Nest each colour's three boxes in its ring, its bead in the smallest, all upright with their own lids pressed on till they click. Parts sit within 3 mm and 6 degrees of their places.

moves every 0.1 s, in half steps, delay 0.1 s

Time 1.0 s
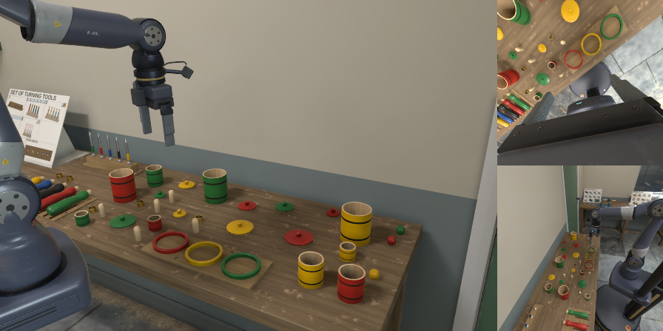C522 R448579482501600500561499421110e386498431

hold
B501497502
B505490507
B511481514
R505500498 B516472521
B521464527
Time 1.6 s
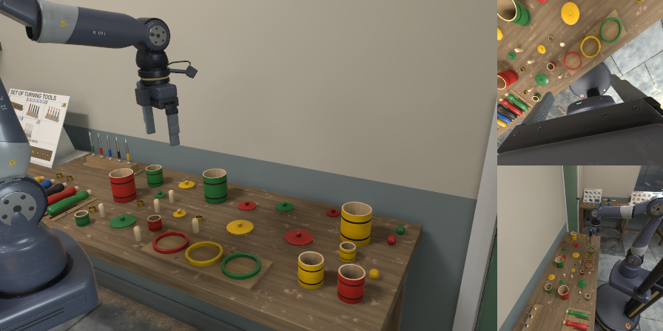C522 R451579482501600500563499422110e390498429

B525457533
B529451537
B532446540
B533444542
B533444543
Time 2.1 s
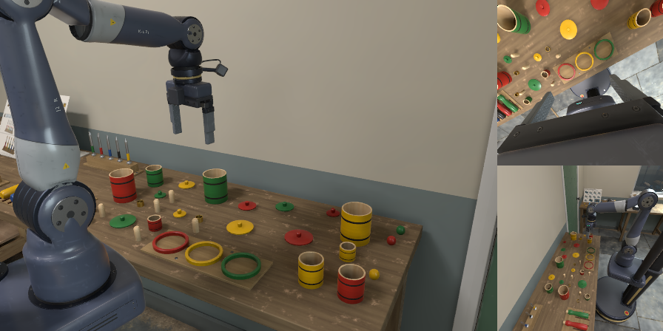C522 R473579482501600500574499433110e421498420

B534443543
B533445541
B530450538
B527454535
B522461530
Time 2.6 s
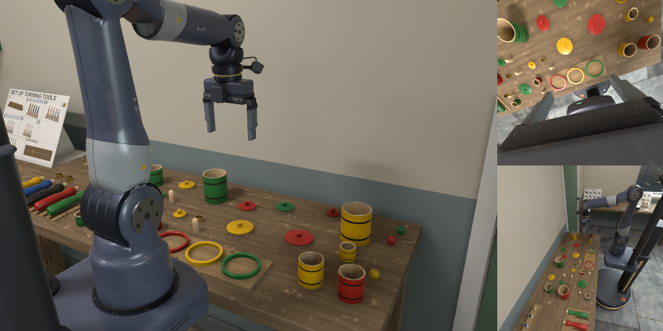C522 R494579485501600500583499445110e452498416

B518468524
B513477517
B508487510
hold
hold
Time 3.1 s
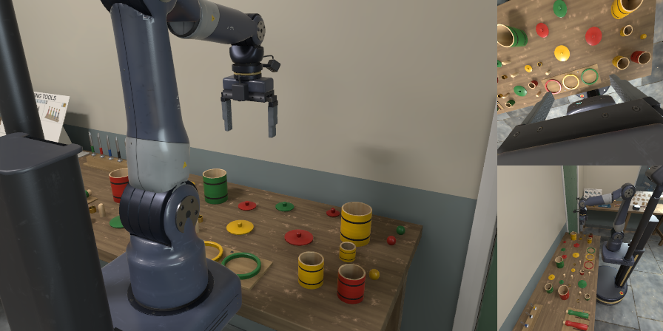C522 R502579488501600500586500450110e464498416

hold
hold
hold
R514510492
R530524483500500500460
R551540472500500500460
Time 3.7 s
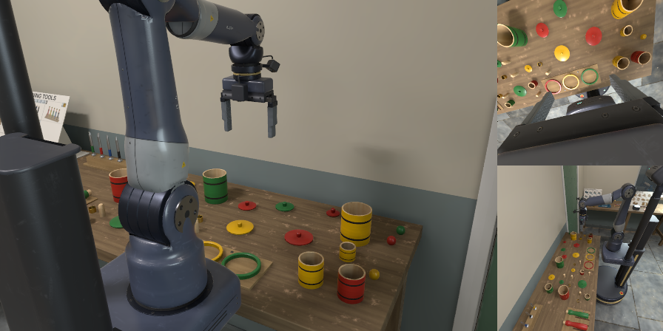C522 R502580487501600500586499450110e464498416

R567552465500500500460
R577560461500500500460
R580564458500500500460
R580564458500500500460
R580564458500500500462
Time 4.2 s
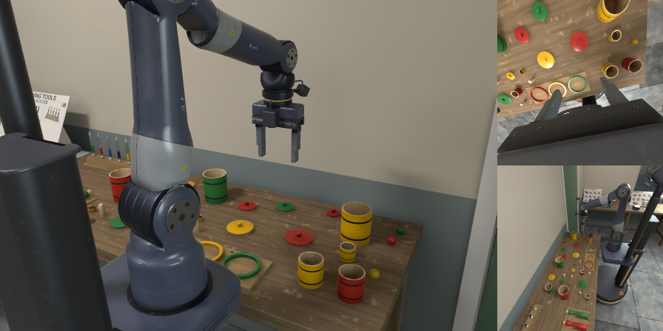C522 R520595478500600500586500450070e470498422

R580564458
R580564458
R579564459
R579564459
R582564458
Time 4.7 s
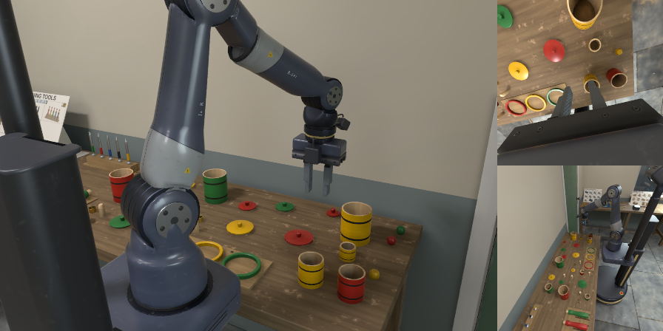C522 R542612467499600500586501450032e487503430

R580564458
R577564461
R574562464
R563558468
R553554473
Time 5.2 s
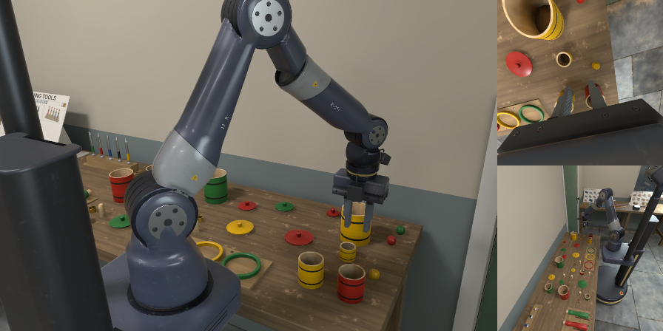C522 R565632455499600500586501450032e512515433

R538546480
R525540484
R514530492
R503522497
R500510500
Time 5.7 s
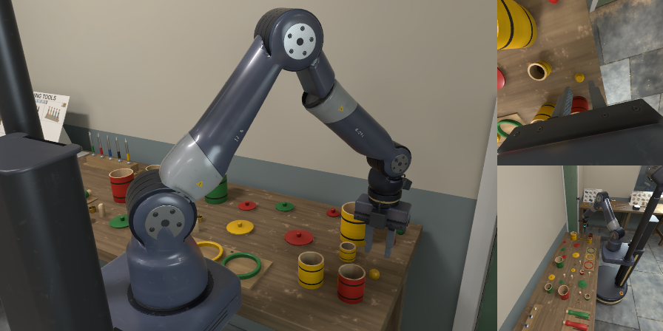C522 R573642451499600500587501450032e520522433

hold
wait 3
R498498499
R496498499
hold
hold
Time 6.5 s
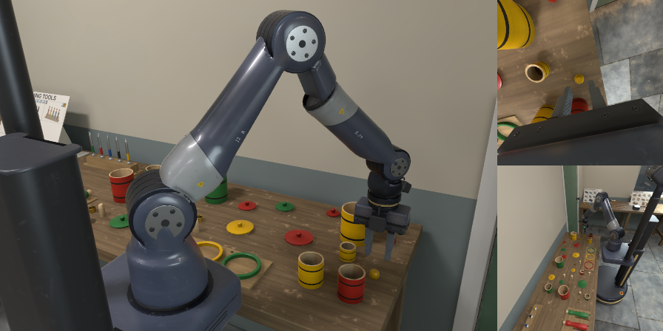C522 R573644451500600500587500450032e521522433

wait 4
R498508499
R496518499
R494530498
R496538499501500498500
R498538499
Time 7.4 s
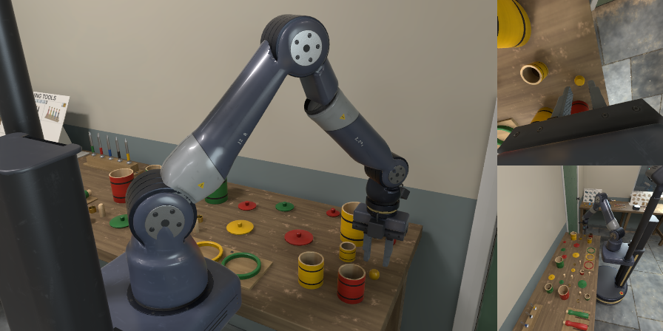C522 R572649451500600500587500450032e523524434

R499532497
R499522497
R500514500
hold
R498502499
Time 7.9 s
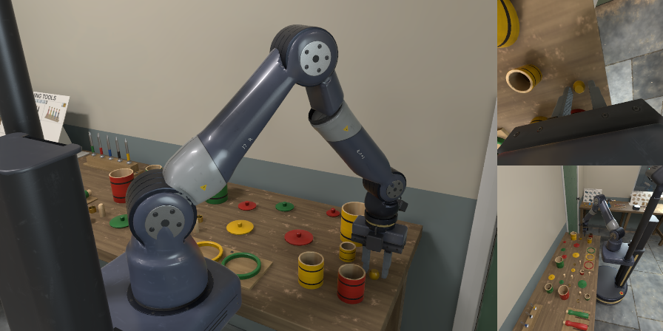C522 R572656451500600500587500450032e527528435

R498500499500500500482
hold
hold
hold
hold
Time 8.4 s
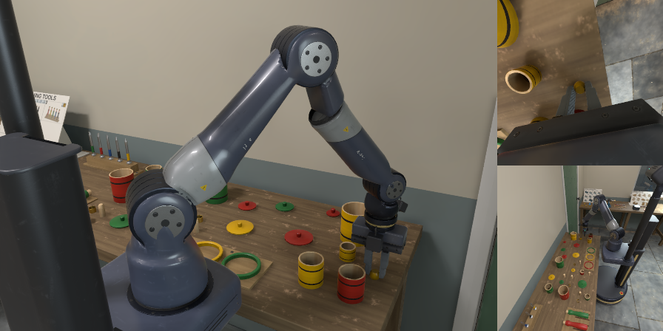C522 R572656451500600500587500450021e527529435

hold
R498480499
R498460499500500500490
R497434503
R494412511
R486408525
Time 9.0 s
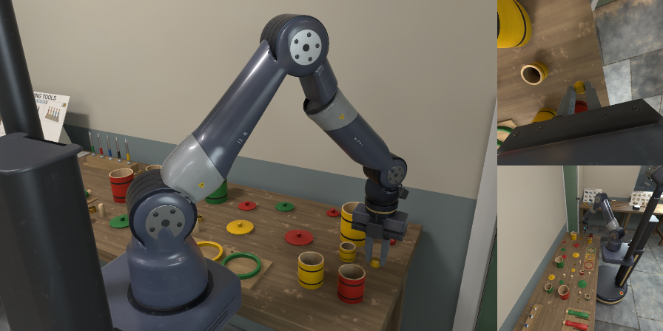C522 R572645452500600500587500450021e522524434

R478418541
R470446557
R463478565
R463508563
R469530553
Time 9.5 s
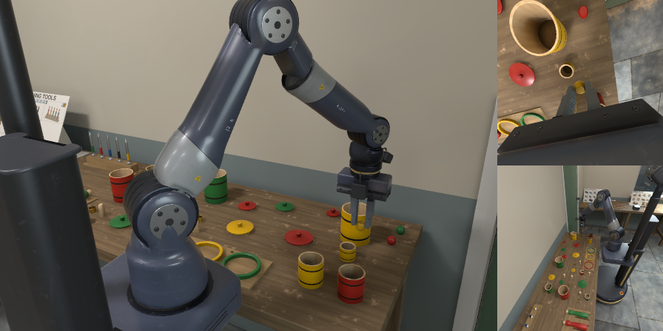C522 R564631465500600500587499450021e510515437

R482542532
R491542514
R497534503
R498522499
R499510497
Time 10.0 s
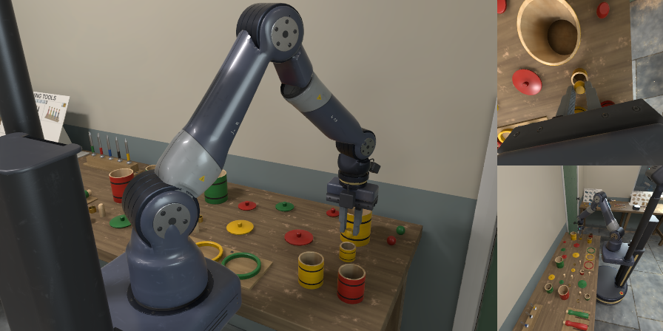C522 R561641472500600500587500450021e513519443

hold
hold
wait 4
R498510499
R496524499
R496532499
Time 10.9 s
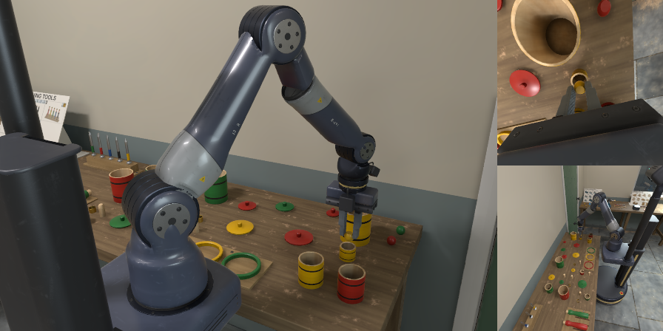C522 R561643471500600500587500450021e514520444

R498530499
R500524500
R500516500
hold
hold
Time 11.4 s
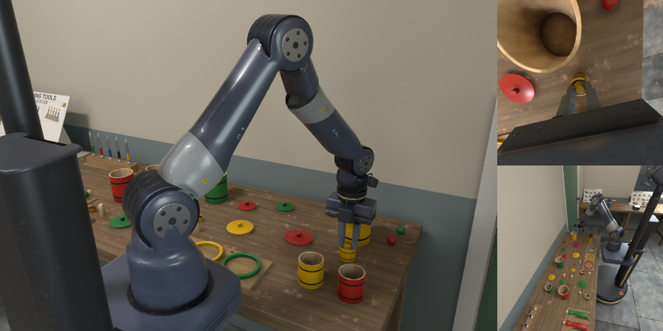C522 R561650472500600500587500450021e517524446

hold
R499500497500502500512
hold
R498498499500500500500
hold
hold
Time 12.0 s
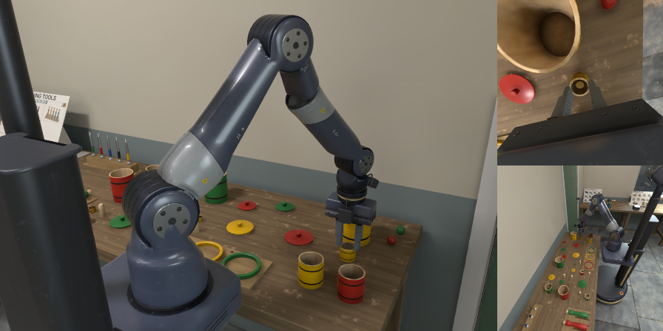C522 R560650472500600500586500449033e517524446

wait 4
R501484498
R500462500
R502436501
R506420502
R522424508
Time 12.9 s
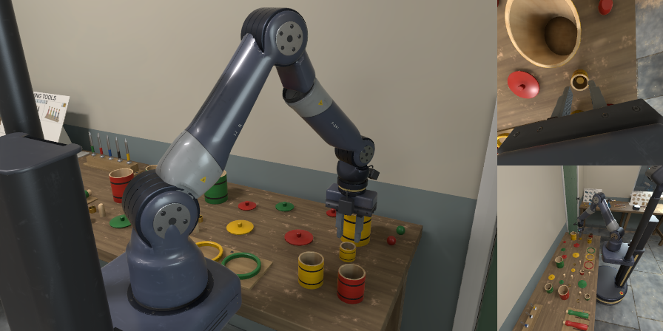C522 R561642472500600500586500449033e514520444

R542442518
R566462529
R583478536
R592486539
R588490538
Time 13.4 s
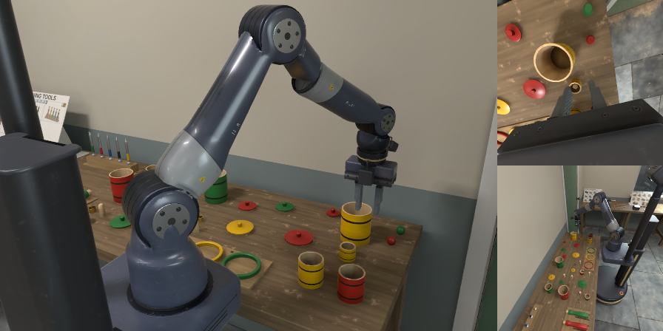C522 R577627479500600500586500449033e518524445

R573504532
R553524524
R531544514
R513556505
R502554501
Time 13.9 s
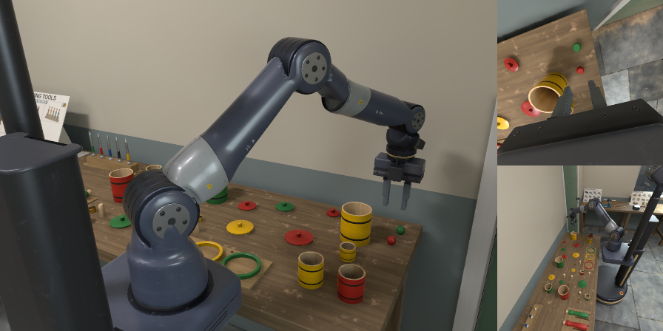C522 R592632486500600500586500449033e527536449

R498544499
R498532499
R499520497
R499508497
hold
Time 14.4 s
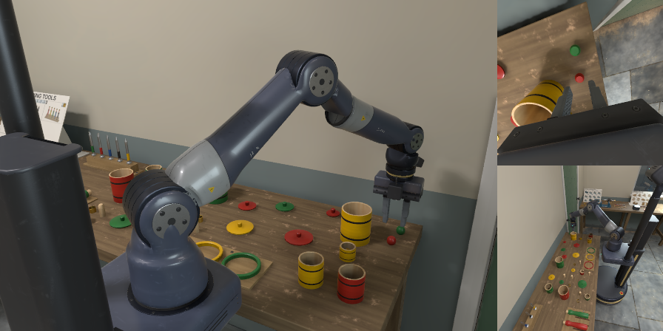C522 R593643486500600500586500449033e530541451

R498498499
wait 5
R498508499
R498518499
R498530499
R498538499
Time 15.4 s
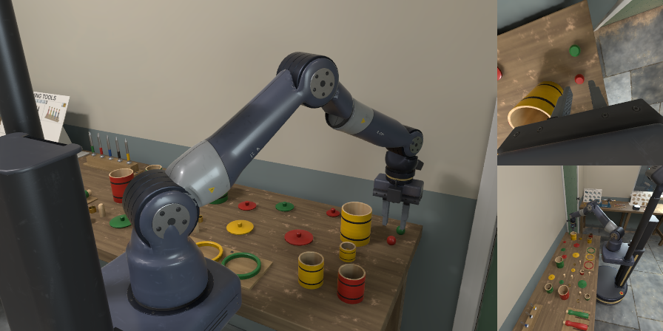C522 R593646486500600500586500449033e531542451

R498536499
R498530499
R499522497
R499514497
R499506497
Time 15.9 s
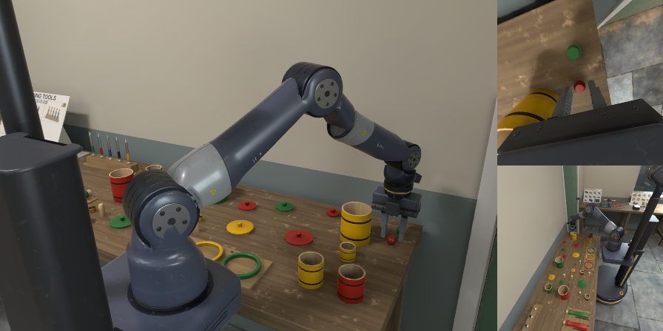C522 R593655486500600500586500449033e533548453

R498500499
hold
R498498499500498500481
hold
hold
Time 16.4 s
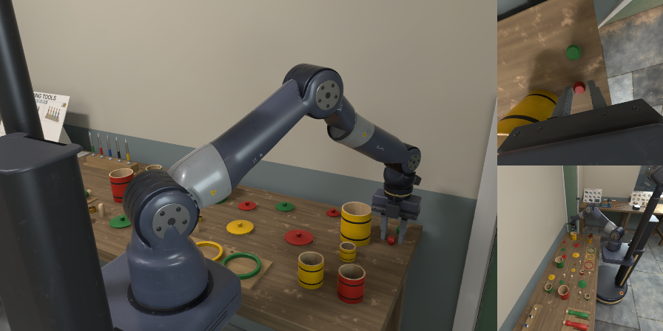C522 R593656486500600500587500450026e533548453

hold
hold
hold
R498480499
R498456499500500500490
R498426499
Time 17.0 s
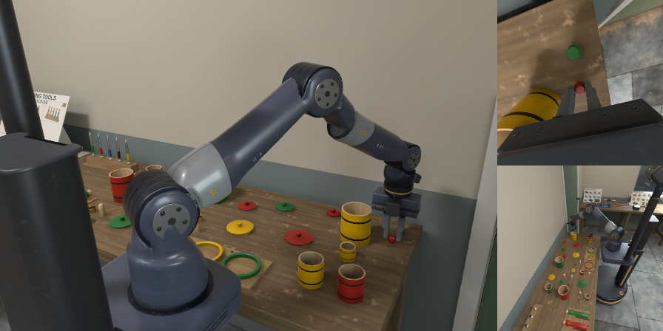C522 R593651486500600500587500450021e532546452

R498408499
R494402500
R482412502
R455438506
R429466512
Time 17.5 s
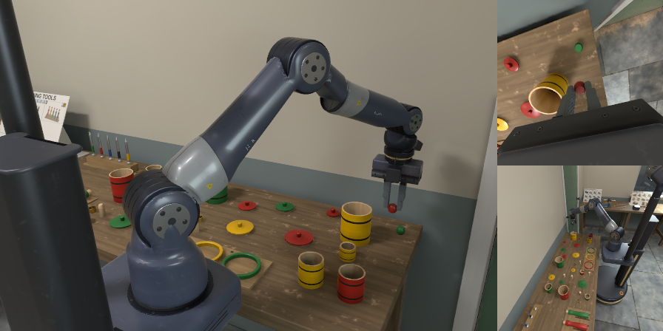C522 R588629487500600500587500450021e523532449

R409488515
R396498516
R391500517
R390500518
R391502517
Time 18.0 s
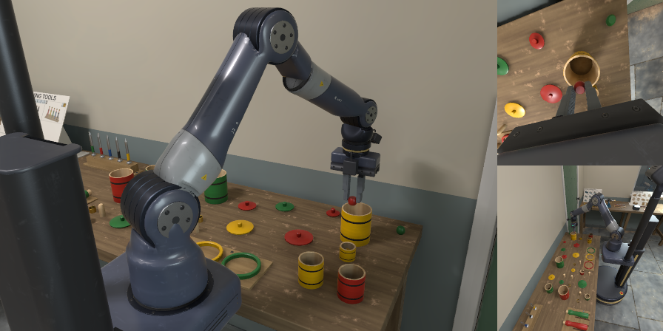C522 R563628491501600500587499450021e511521450

R389502518
R393500517
R393500517
R390502518
R389502518
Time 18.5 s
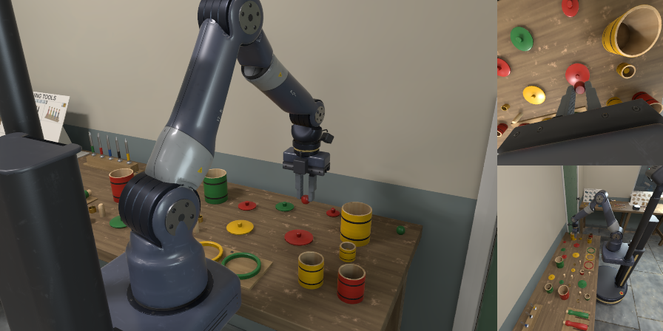C522 R534629496500600500587500450021e496513450

R391502517
R393502517
R391502517
R393500517
R393502517
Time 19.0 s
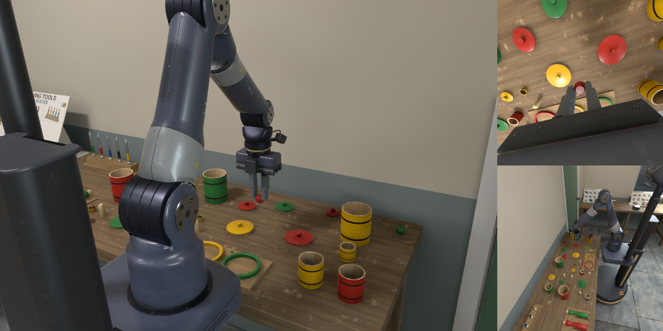C522 R503630501501600500587499450021e481508451

R395502518
R390502518
R390502518
R393502517
R395502518
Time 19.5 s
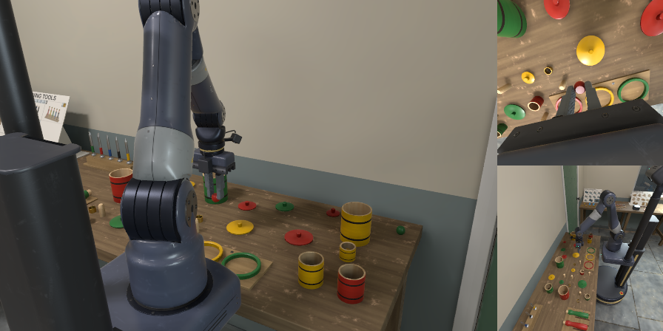C522 R474630506501600500587500450021e468507453

R392502519
R392504519
R394502520
R399504518
R411512515
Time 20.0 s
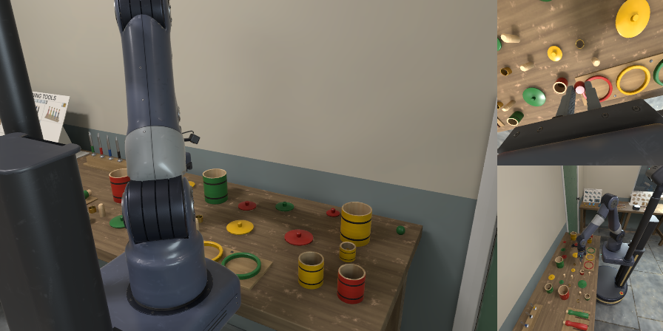C522 R444631511500600500587500450021e455509457

R429520514500502500500
R454530508
R478538502
R493534502
R498522499
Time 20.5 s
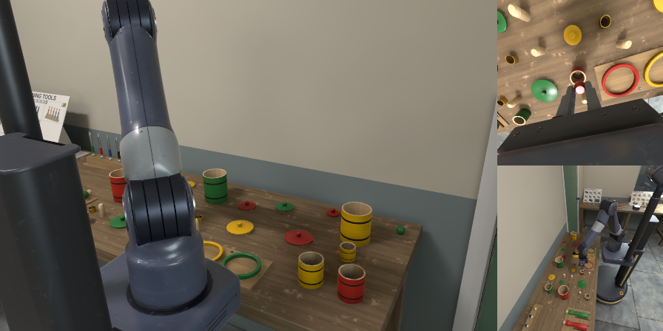C522 R430640514500600500586500449021e446515465

R501510498
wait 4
R503498499
hold
R503498497
hold
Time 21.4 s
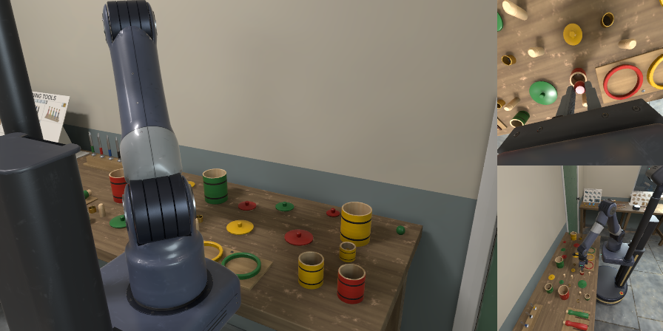C522 R430641514500600500586500449021e445516465

hold
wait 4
R499506502
R499514504
R497524503
R497528501
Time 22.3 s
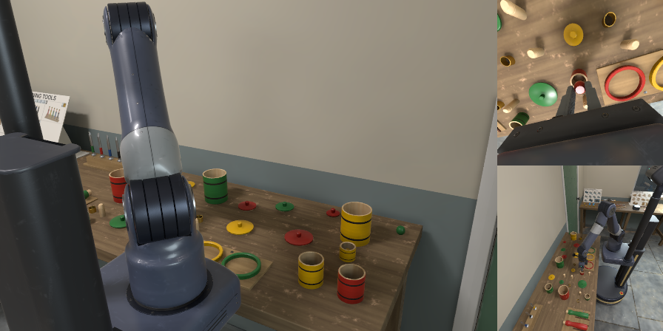C522 R430643515500600500586500449021e445517467

R500526500
R503520499
R501514498
R501510498
hold
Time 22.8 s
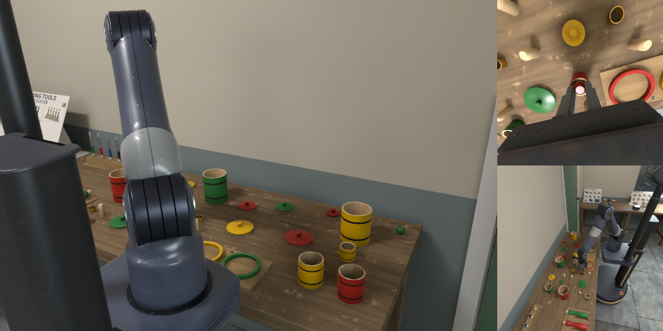C522 R429650515500600500586500449021e444521471

hold
hold
R501498498500498500511
hold
hold
hold
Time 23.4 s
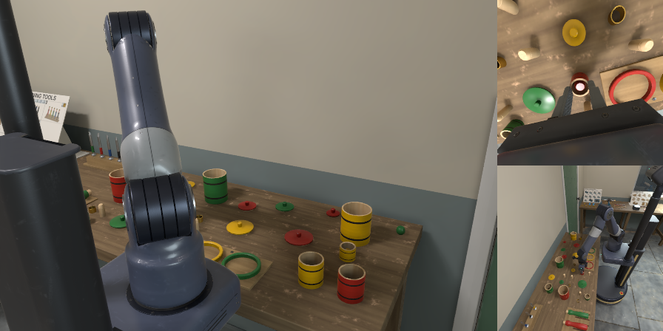C522 R429650515500600500587500450032e443521471

hold
hold
hold
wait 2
R503486499
R506472502
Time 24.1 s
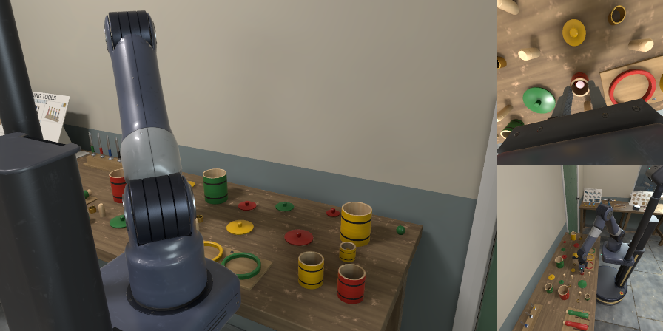C522 R429650515500600500587500450032e443521471

R517460517
R532458534500500500492
R543464544
R548476548
R546488547
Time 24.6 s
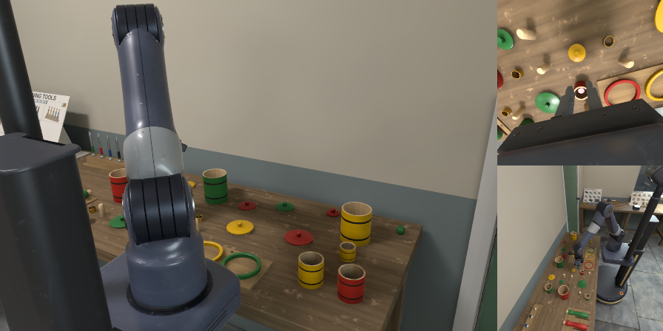C522 R437640523500600500587500450024e448518469

R540498541
R528510528
R518518515
R509520505
R504514500
